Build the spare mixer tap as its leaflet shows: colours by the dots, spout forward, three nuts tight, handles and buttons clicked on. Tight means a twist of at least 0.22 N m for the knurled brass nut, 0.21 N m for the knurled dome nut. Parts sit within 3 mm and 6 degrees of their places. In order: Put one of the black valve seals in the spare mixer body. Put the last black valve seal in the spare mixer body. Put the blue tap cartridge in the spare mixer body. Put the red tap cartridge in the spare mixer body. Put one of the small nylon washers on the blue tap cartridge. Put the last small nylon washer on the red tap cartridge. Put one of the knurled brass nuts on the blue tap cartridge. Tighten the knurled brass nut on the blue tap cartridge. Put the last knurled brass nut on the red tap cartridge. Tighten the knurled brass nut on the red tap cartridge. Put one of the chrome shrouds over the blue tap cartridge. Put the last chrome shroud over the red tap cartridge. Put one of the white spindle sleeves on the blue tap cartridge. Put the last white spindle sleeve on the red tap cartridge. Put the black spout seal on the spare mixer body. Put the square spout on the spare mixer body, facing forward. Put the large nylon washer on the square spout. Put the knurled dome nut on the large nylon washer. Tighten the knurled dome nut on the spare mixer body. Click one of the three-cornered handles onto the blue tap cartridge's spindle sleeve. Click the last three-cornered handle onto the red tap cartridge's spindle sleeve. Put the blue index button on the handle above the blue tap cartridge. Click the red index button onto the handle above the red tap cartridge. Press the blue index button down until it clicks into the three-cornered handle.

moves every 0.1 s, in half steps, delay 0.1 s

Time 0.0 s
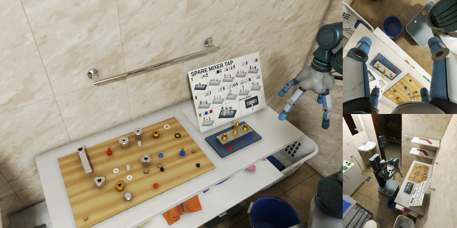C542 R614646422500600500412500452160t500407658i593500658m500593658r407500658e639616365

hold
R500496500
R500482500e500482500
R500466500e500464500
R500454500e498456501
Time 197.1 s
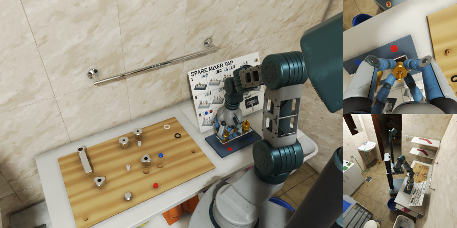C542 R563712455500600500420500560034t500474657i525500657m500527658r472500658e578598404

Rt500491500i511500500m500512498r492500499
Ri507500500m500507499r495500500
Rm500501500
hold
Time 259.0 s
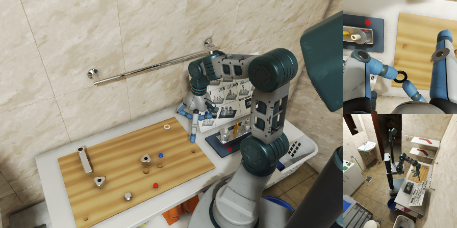C542 R531691452499600501401499516021t500481627i611500649m500520627r398500653e568595400

R605490525499508498500
R604492528499508498500
R606494529499508498500
R603502529500506500500
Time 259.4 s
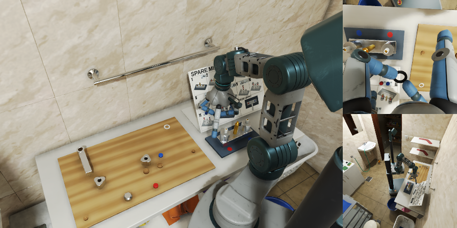C542 R553689457500600500402500522021t500481627i611500649m500520627r398500653e576594396

R596518527500506500500e530510510
R586532524502506499500e527512520
R563546516
R538552512
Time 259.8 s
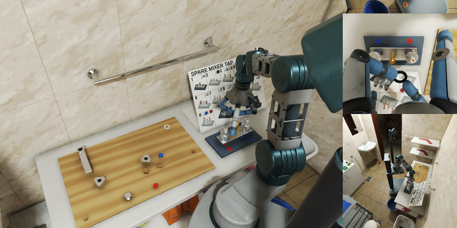C542 R573694462499600500403499526021t500481627i611500649m500520627r398500653e582596398

R518548504
R508536501
R503518500
hold
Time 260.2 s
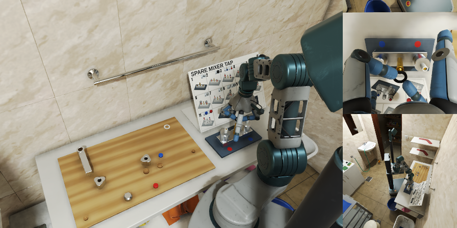C542 R577703463500600500403500526021t500481627i611500649m500520627r398500653e583598403

hold
hold
R499506498
R499510498
R499512498
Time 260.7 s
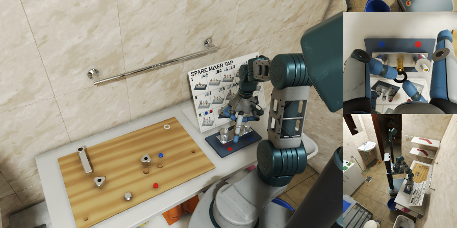C542 R577704463500600500403500526021t500481627i611500649m500520627r398500653e583598404

R500510500
R500510500
R500508500
R500508500
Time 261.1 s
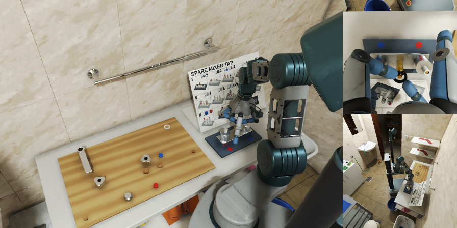C542 R577706463500600500403500526021t500481627i611500649m500520627r398500653e583598405

R500508500
hold
hold
hold
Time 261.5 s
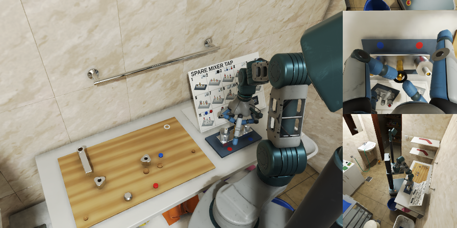C542 R577707463500600500403500526021t500481627i611500649m500520627r398500653e583599406

Rt500501500i501500499m500496497
R500502500
R500506500
R499508498
R499508498
